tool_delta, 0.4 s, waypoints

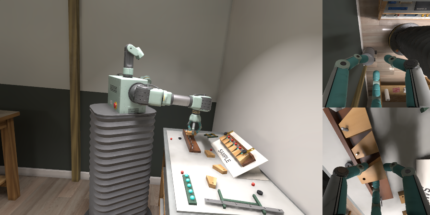R 299 461 1327, 1 100 0, 68 0 -74, 41, tips 0 -30 146, 23 13 146, -25 14 146. L -126 349 1653, 0 100 0, 51 0 -86, 44, tips 0 30 147, 25 -15 146, -26 -15 147. Base. Camera 547, 2 21 98, 100 -9 0

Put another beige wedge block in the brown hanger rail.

R499499510499500499485t499516494i486491494m520485490 L500500500500500500501t500500499i500500500m500500500 B500500500
